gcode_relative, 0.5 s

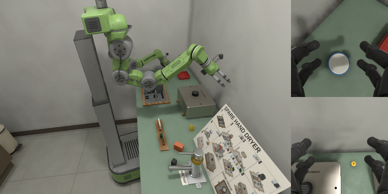R 624 -371 317, 69 -15 -71, -21 -98 0, 94, tips 19 -55 147, 18 55 147, -18 55 147, -18 -55 147. L 623 406 77, 58 27 -77, 43 -90 0, 67, tips 19 41 147, 18 -42 146, -18 -41 147, -18 42 147. Base. Camera -19 -1048 807, 19 79 -58, 95 -29 -8

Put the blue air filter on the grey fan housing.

T1 G91 G1 X0.0 Y0.0 Z0.0 A0.0 B0.0 C0.0 S94.4
T2 G91 G1 X1.2 Y0.8 Z-35.6 A0.0 B-0.2 C0.3 S67.7
